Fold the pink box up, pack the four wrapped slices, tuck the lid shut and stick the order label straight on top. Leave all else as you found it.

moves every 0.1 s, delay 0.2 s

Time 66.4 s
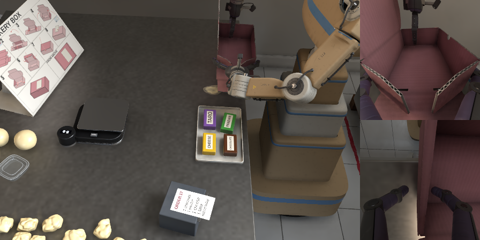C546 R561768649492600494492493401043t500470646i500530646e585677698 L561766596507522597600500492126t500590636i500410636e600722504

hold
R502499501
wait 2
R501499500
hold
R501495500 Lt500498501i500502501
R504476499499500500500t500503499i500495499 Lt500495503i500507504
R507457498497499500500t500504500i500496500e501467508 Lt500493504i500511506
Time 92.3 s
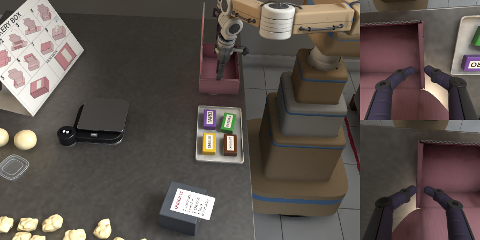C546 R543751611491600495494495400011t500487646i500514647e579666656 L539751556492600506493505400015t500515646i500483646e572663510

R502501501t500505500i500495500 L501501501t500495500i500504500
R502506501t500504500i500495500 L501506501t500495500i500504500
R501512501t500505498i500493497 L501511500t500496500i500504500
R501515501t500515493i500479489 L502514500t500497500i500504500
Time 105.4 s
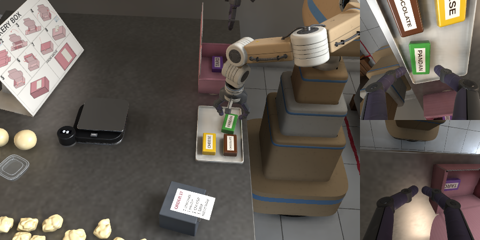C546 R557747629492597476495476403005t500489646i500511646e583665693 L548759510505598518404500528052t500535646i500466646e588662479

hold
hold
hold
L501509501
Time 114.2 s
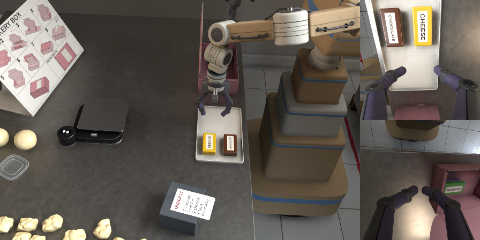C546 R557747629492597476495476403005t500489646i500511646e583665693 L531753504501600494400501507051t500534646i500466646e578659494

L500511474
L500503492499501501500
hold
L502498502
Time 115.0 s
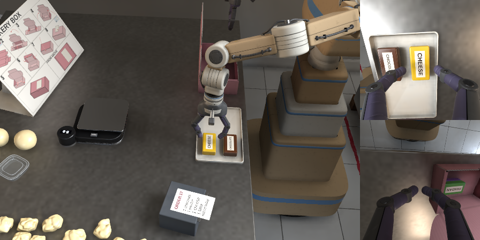C546 R557747629492597476495476403005t500489646i500511646e583665693 L528759487499600492400500508051t500534646i500466646e578667493

L502517501
L502509501
hold
hold
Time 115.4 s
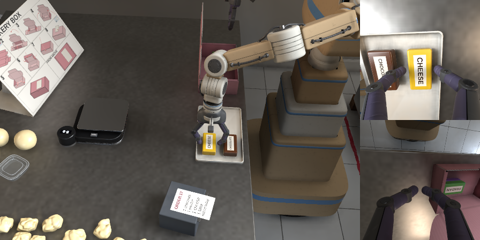C546 R557747629492597476495476403005t500489646i500511646e583665693 L528768486500600492400501507051t500534646i500466646e578672495

Lt500495500i500505500
hold
Lt500495500
Lt500495500i500505500
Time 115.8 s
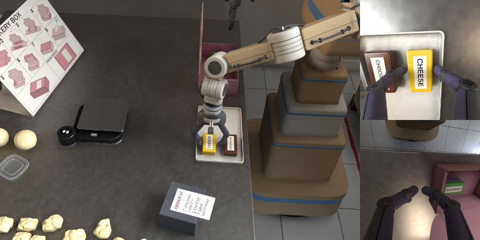C546 R557747629492597476495476403005t500489646i500511646e583665693 L528768486500600492400500507048t500532646i500468647e578673495

Lt500499500i500501500
Lt500496499i500507499
Lt500495499i500509498
Lt500494499i500510498
Lt500494499
hold
Lt500494498
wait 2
L503498502
L503497503
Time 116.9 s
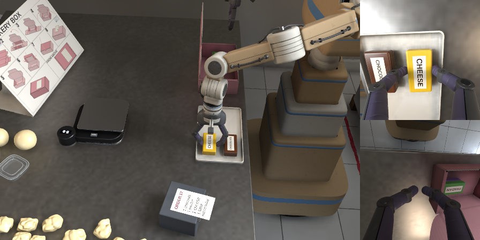C546 R557747629492597476495476403005t500489646i500511646e583665693 L528768486500600492400500507041t500529646i500471647e578673495

hold
hold
hold
L503477503e501491497
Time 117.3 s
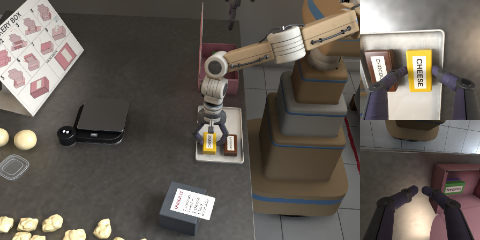C546 R557747629492597476495476403005t500489646i500511646e583665693 L528768487500600492400500507041t500529646i500471647e578672494

L504459508
L508460523
L513474538
L514484546
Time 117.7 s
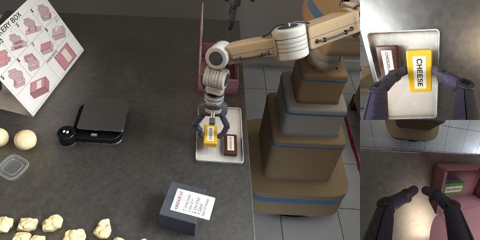C546 R557747629492597476495476403005t500489646i500511646e583665693 L529758489499600492400500507041t500529646i500471647e579667491

L514490549500499500500e494488511
L514492549
L515492549e490489522
L516492550500500499500
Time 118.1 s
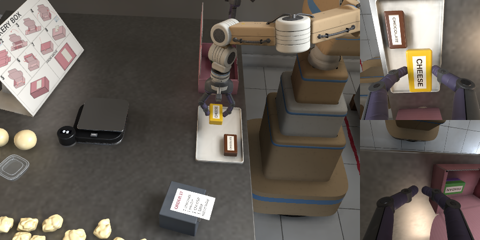C546 R557747629492597476495476403005t500489646i500511646e583665693 L535752508499600491400499506041t500529646i500471647e579661491

L515491549e489492528
L513492549e490491529
L511494549e489495534
L508495551e489499537
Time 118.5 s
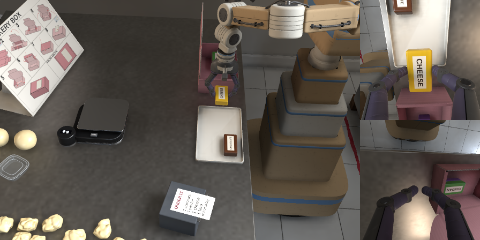C546 R557747629492597476495476403005t500489646i500511646e583665693 L541749532499600491400500506041t500529646i500471647e575655503

L506497550e491497540
L504498551e493497546
L502499551e495501547
L500503549e497508546
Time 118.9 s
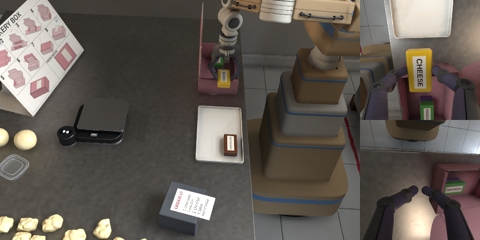C546 R557747629492597476495476403005t500489646i500511646e583665693 L544748551499600491400500506041t500529646i500471647e572654516

L499505543e500509544
L500503525
hold
L501499499
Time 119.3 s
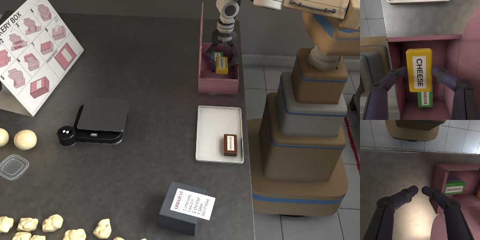C546 R557747630492597476495476403005t500489646i500511646e583665693 L543750571500600491400500506041t500529646i500471647e571656537

hold
L500501499
L499514499
L498527500500499500500
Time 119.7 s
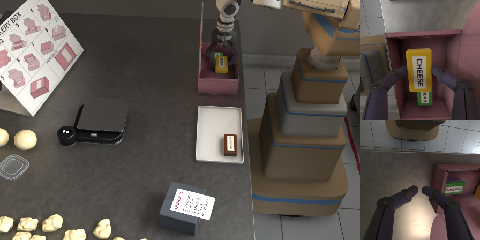C546 R557747629492597476495476403005t500489646i500511646e583665693 L543750571500600491400500506041t500529646i500471647e571656537

L498533500
L498532500
L499525499
L500517499t500496499i500507498
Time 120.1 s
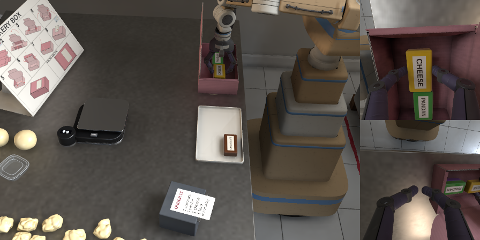C546 R557747630492597476495476403005t500489646i500511646e583665693 L542762572500600491400501505041t500529646i500471647e571664540

L501507499t500499500i500502500
L501501499t500501500i500499500
Lt500503500i500497500
Lt500504500i500495500
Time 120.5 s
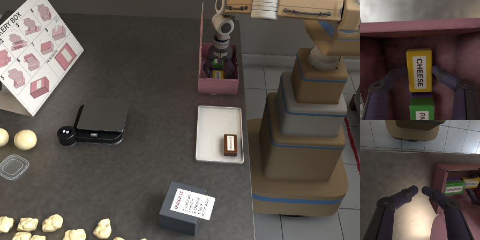C546 R557747629492597476495476403005t500489646i500511646e583665693 L541769572500600491400500505042t500530646i500471647e571670542

hold
Lt500503500
hold
hold
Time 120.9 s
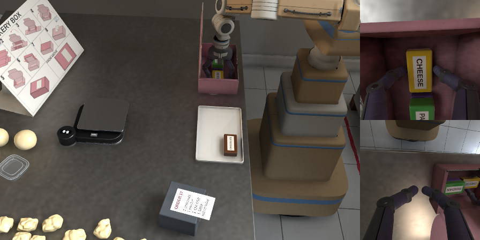C546 R557747629492597476495476403005t500489646i500511646e583665693 L541769571500600491400500505050t500533646i500466647e571670542

hold
hold
hold
L501499499
L501499498
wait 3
L503476499
L506455497
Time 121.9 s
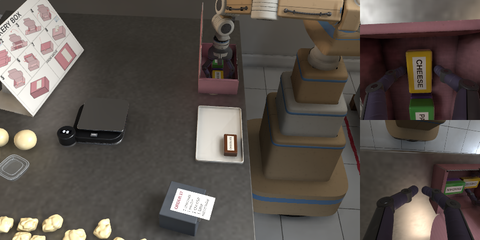C546 R557747629492597476495476403005t500489646i500511646e583665693 L541769571500600491400500505052t500534646i500466647e571670542

L506452487
L505459475
L504475461
L503491451
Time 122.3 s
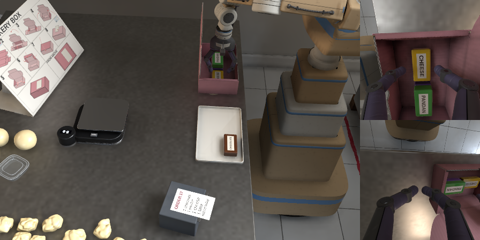C546 R557747630492597476495476403005t500489646i500511646e583665693 L542755569499600491400500505052t500534646i500466647e570660536

L502498447500501499500
L503499446e508495458
L505501446e510496460
L506502448e512499462
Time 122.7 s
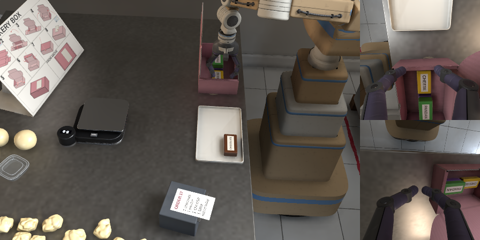C546 R557747629492597476495476403005t500489646i500511646e583665693 L543749550499600491400500506052t500534646i500466647e571654517

L506503448e514501463
L506504448e515502466
L506503447
L506503448
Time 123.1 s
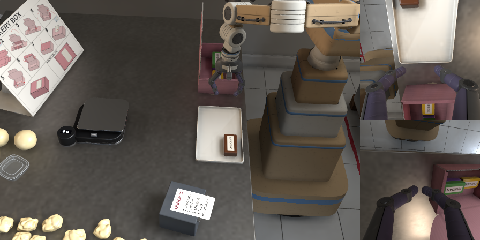C546 R557747629492597476495476403005t500489646i500511646e583665693 L545751524500600492400500506052t500534646i500466647e579653495

L506504448e518511471
L505506449499501501500e519514472
L504513450e516517478
L501517455e511517485
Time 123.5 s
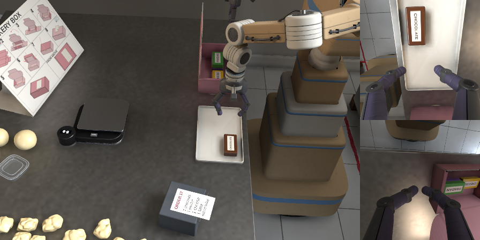C546 R557747629492597476495476403005t500489646i500511646e583665693 L546753501500600492400500506052t500534646i500466647e588657481

L501511473
hold
L501498501
L501498502500500500500
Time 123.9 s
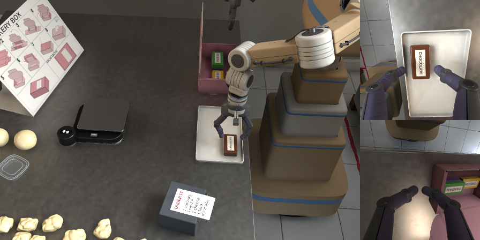C546 R557747629492597477495476403005t500489646i500511646e583665693 L547759485500600492400500507052t500534646i500466647e591661476

hold
hold
hold
hold
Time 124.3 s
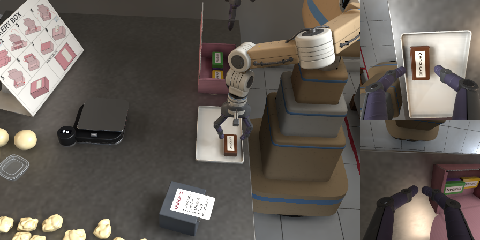C546 R557747629492597476495476403005t500489646i500511646e583665693 L547759485500600492400500507052t500534646i500466647e591661476

L501497502
L501497503
L501498503
hold
hold
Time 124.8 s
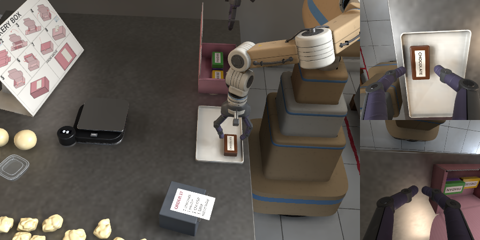C546 R557747629492597476495476403005t500489646i500511646e583665693 L546759486500600491400500507052t500534646i500466647e591661476

L501509500
L502519499e495517502
L502522499
L502517500
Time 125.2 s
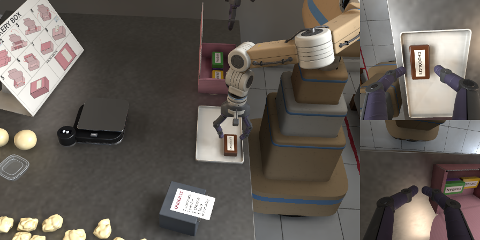C546 R557747629492597476495476403005t500489646i500511646e583665693 L546760486499600492400500507052t500534646i500466647e591662477

L501509501
hold
hold
Lt500495500i500505500
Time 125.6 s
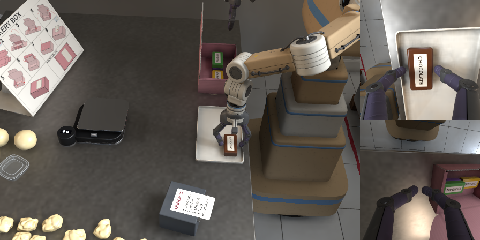C546 R557747629492597476495476403005t500489646i500511646e583665693 L546768486500600491400500507052t500534646i500466647e589668477

hold
Lt500495500i500505500
Lt500495500i500505500
Lt500495500i500505500
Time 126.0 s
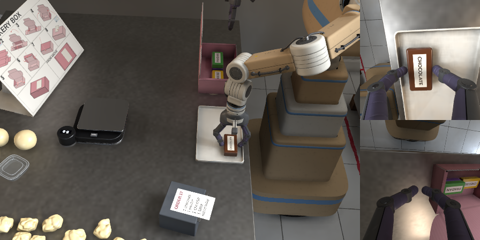C546 R557747629492597476495476403005t500489646i500511646e583665693 L546768485500600491400500507045t500531646i500469647e590668477

Lt500497499i500505499
Lt500495498i500509497
hold
Lt500494499i500510498
hold
Lt500493499
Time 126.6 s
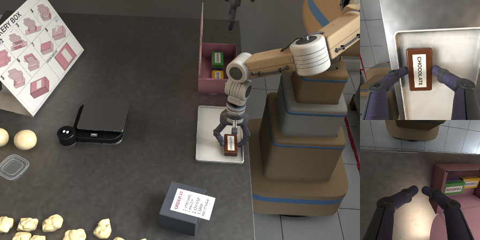C546 R557747629492597476495476403005t500489646i500511646e583665693 L546768485500600491400500507041t500529646i500472646e590668477

hold
hold
L501477503
L501459508
L500461523
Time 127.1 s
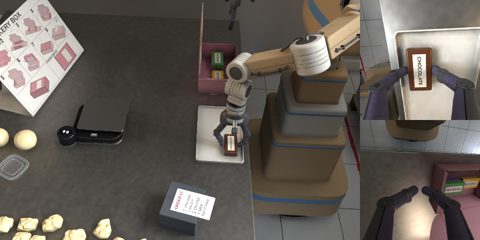C546 R557747629492597477495476403005t500489646i500511646e583665693 L546765486499600492400500507041t500529646i500471647e590666477

L499474538
L497484548500499499500
L497490550
L498492551e478492531
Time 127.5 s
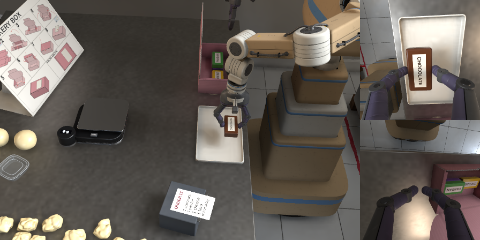C546 R557747629492597476495476403005t500489646i500511646e583665693 L546754497499600491400500507041t500529646i500471647e589661478

L498492550e479487534
L498491551
L498491551
L498493550e483494541
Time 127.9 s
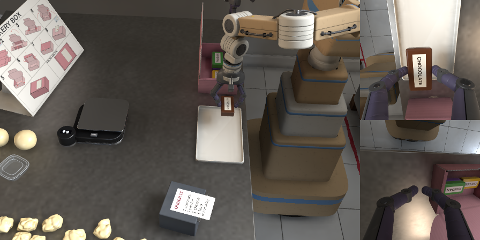C546 R557747629492597477495476403005t500489646i500511646e583665693 L544751519500600491400500506041t500529646i500471647e581657490

L499494551500499500500e485493543
L500495551e487498544
L501497551e490501542
L501498551e492505543
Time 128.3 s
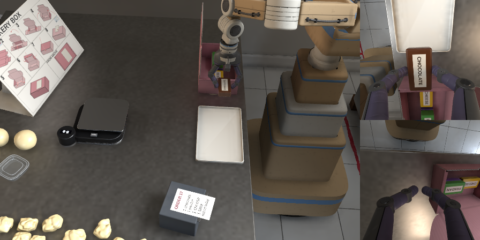C546 R557747629492597476495476403005t500489646i500511646e583665693 L543748540500600491400500506041t500529646i500471647e574654507

L501499551e495505546
L500502547e498506546
L499505542e500509543
L500504526e500509526
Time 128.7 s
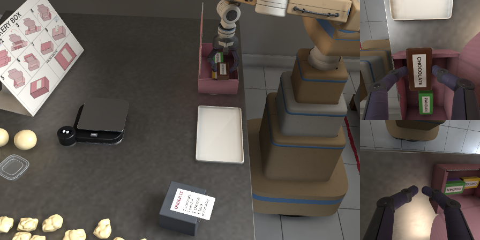C546 R557747629492597476495476403005t500489646i500511646e583665693 L544748562500600491400501505041t500529646i500471647e571655526

hold
L501499499
hold
hold
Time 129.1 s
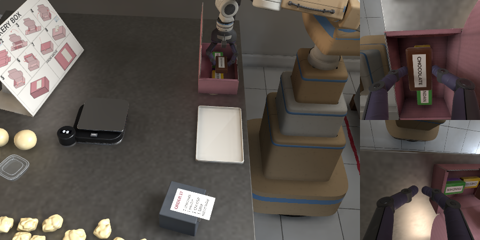C546 R557747630492597476495476403005t500489646i500511646e583665693 L543750572500600491400501505041t500529646i500471647e571658537

hold
hold
L501499498
L501499496
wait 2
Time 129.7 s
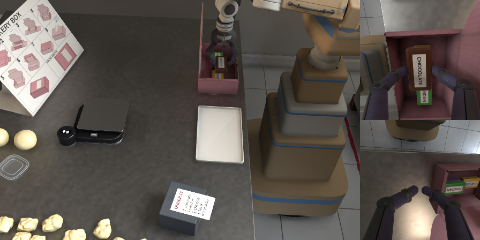C546 R557747629492597476495476403005t500489646i500511646e583665693 L543750571500600491400500505041t500529646i500471647e571658537

hold
L499517500
L496534500
L496532500
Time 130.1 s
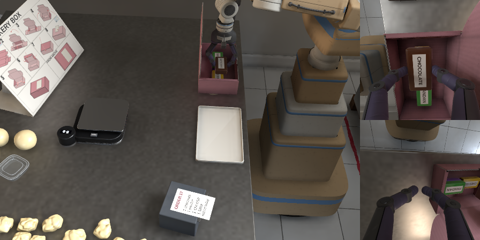C546 R557747629492597476495476403005t500489646i500511646e583665693 L543751571500600491400500505041t500529646i500471647e571660537

L498520500t500495499i500507499
L501509499t500498500i500502500
Lt500501500i500499500
Lt500503500i500497500
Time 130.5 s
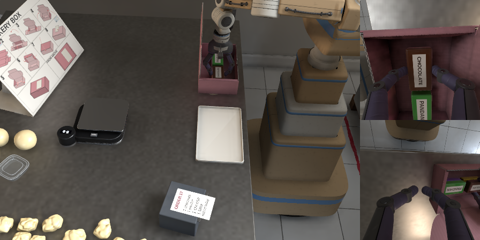C546 R557747629492597476495476403005t500489646i500511646e583665693 L541763571500600491400501505041t500529646i500471647e571667540

Lt500505500i500495500
hold
Lt500503500
hold
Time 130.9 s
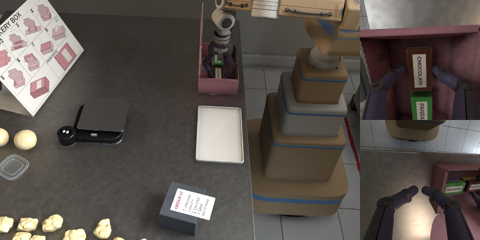C546 R557747629492597476495476403005t500489646i500511646e583665693 L541763571500600491400500506048t500532646i500468647e571667540

hold
hold
L504477498501499500500
L508457495502496498500t500499500i500501500
L508455483505488492500e500471475
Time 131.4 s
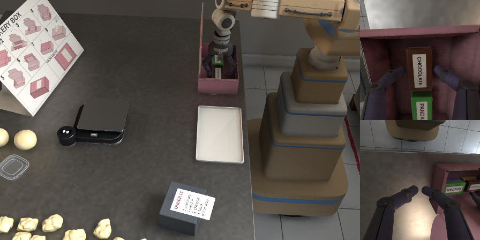C546 R557747629492597476495476403005t500489646i500511646e583665693 L541763571500600491400501505052t500534646i500466647e571667540

L507462472508479486500i500502500e501478467
L506469467511474483500i500501500e503484464
L505473466512472482500t500499500i500502500e504491465
L503477468512472482500i500501500
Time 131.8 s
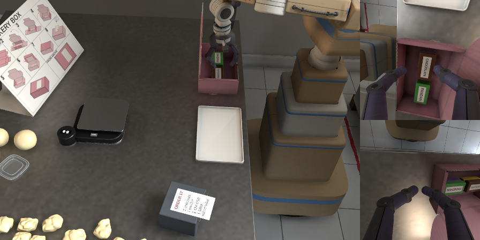C546 R557747630492597476495476403005t500489646i500511646e583665693 L544745563514599502402514484050t500534646i500467647e570656528

R501498497t500501500i500499500 L501481473512472482500t500499500i500502500
R500497484499500500500t500504499i500494498 L500483476513472481500t500499500i500501500
R498496469498499500500t500505500i500496500 L499485477512472482500i500502499e502507487
R498496462i500496500 L499486478512473482500t500499500i500501500e502506486
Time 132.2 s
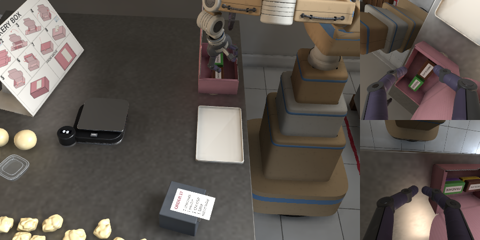C546 R557747628492597476495476403004t500489646i500510646e583665693 L545736551533590529424544452048t500533646i500468647e572655513

R499497461498500501500t500504501i500497501 L500486479512473482500t500498500i500502500e502510485
R500499461498500501500t500504498i500494498 L500486480512472482500i500501500e504514481
R502502462t500513493i500481490 L501487481512473483500i500502500e508515476
R503505462498500500500t500509496i500488494 L501487481512472482500i500501500e512516470
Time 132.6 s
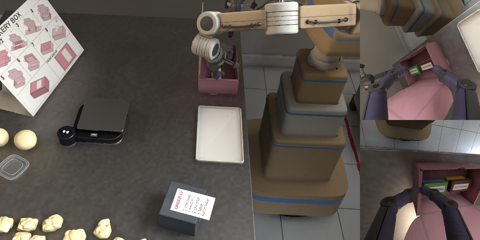C546 R555746612492596474496473404000t500493647i500507647e579665680 L543730543537572559463569438045t500531646i500470647e574658505

R502507464t500504499i500494498 L500487483512473482500t500499500e515516468
R501514467t500503499i500495498 L498487486512472483500e519520465
R501521472499499501500t500503498i500495498 L495487489512472483500e523524467
R500528480t500503498i500495498 L491488494512473482500e526527468
